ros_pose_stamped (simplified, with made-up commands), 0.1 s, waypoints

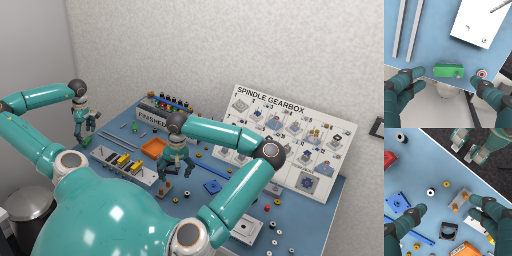R 335 -9 135, 0 0 -100, -65 76 -1, 64, tips 0 -41 145, 12 40 147, -12 40 146. L 365 476 66, 0 0 -100, -95 -31 0, 69, tips 0 43 146, 12 -42 147, -12 -42 147. Base. Camera -378 -455 1014, 69 38 -62, 53 -85 7
right_pose: {position: {x: 0.3345, y: -0.0088, z: 0.1352}, orientation: {x: -0.344, y: 0.939, z: -0.003, w: 0.001}}
right_gripper: {position: 0.0638}
right_thumb: {thumb_x: 0.0000, thumb_y: -0.0411, thumb_z: 0.1454}
right_index: {index_x: 0.0115, index_y: 0.0398, index_z: 0.1466}
right_middle: {middle_x: -0.0115, middle_y: 0.0398, middle_z: 0.1465}
left_pose: {position: {x: 0.3651, y: 0.4763, z: 0.0658}, orientation: {x: 0.809, y: -0.588, z: 0.002, w: 0.001}}
left_gripper: {position: 0.0685}
left_thumb: {thumb_x: 0.0000, thumb_y: 0.0432, thumb_z: 0.1455}
left_index: {index_x: 0.0115, index_y: -0.0424, index_z: 0.1468}
left_middle: {middle_x: -0.0115, middle_y: -0.0424, middle_z: 0.1466}
base: {forward: 0.0000, left: 0.0000, turn_left: 0.000}

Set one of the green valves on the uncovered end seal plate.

right_pose: {position: {x: 0.3351, y: -0.0091, z: 0.1352}, orientation: {x: -0.344, y: 0.939, z: -0.005, w: -0.004}}
right_gripper: {position: 0.0642}
right_thumb: {thumb_x: 0.0000, thumb_y: -0.0415, thumb_z: 0.1454}
left_pose: {position: {x: 0.3647, y: 0.4755, z: 0.0623}, orientation: {x: 0.809, y: -0.588, z: 0.002, w: 0.001}}
left_gripper: {position: 0.0684}
left_index: {index_x: 0.0115, index_y: -0.0427, index_z: 0.1468}
left_middle: {middle_x: -0.0115, middle_y: -0.0428, middle_z: 0.1466}
base: {forward: 0.0003, left: -0.0001, turn_left: 0.000}
